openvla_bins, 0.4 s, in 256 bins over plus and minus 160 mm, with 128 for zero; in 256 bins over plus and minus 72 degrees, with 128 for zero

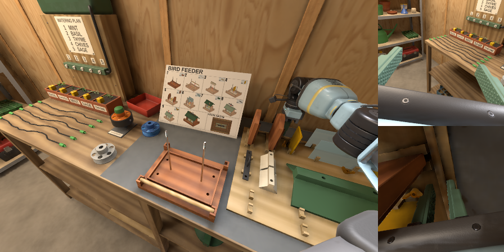R 431 24 676, -7 86 51, 39 -44 81, 19. L -584 154 30, -45 -47 75, 88 -14 45, 110. Base. Head -16 38. Camera 482, 0 -79 -62

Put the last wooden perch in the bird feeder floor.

128 133 132 127 128 128 44 128 128 128 128 128 128 255 128 128 128 128 128
